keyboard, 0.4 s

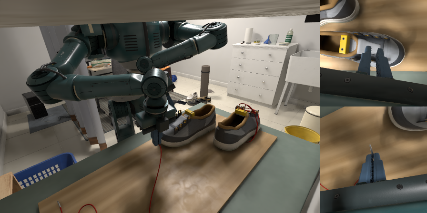R -30 337 426, -5 99 14, 85 -3 53, 3. L 31 307 570, 46 84 -29, -84 32 -43, 12. Base. Camera 447, -2 45 89, 100 6 0

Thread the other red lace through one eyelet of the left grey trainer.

R> d59 w35 i4 e1 j1 x3 L> a5 f25 s14 l1
